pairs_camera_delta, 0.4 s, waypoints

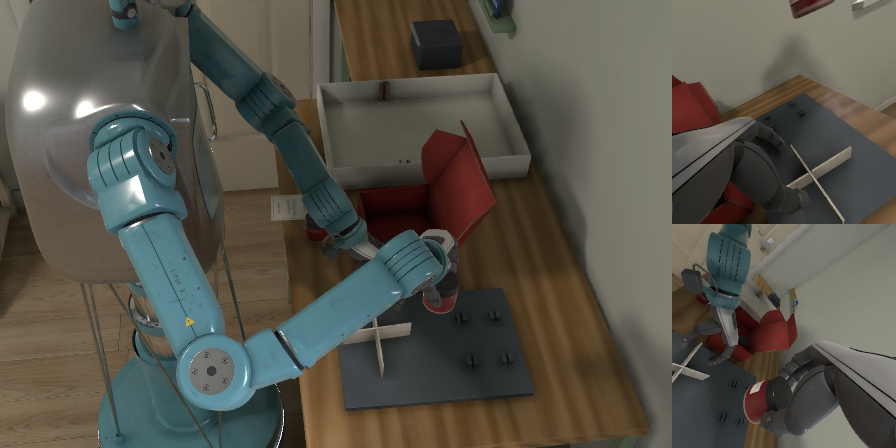R 163 89 1248, 28 62 74, 29 -78 55, 46, tips 15 13 124, 21 74 125, 4 74 126. L 76 143 1466, -7 88 46, -99 -1 -14, 57, tips 15 -11 125, 21 -82 125, 4 -83 125. Base. Camera 2049, 1 -68 -73

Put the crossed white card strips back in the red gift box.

R: position x=+0 y=+0 z=+0 grip=-14 thumb thumb_x=+0 thumb_y=+18 thumb_z=-3 index index_x=-1 index_y=-10 index_z=-2 middle middle_x=+0 middle_y=-6 middle_z=-1 | L: position x=-1 y=+18 z=+21 rotation rx=-0.9 ry=+1.0 rz=-0.2 grip=-14 thumb thumb_x=+0 thumb_y=-7 thumb_z=+0 index index_x=+0 index_y=+8 index_z=+0 middle middle_x=+0 middle_y=+8 middle_z=+0 | base forward=+0 left=+0 turn_left=+0.0
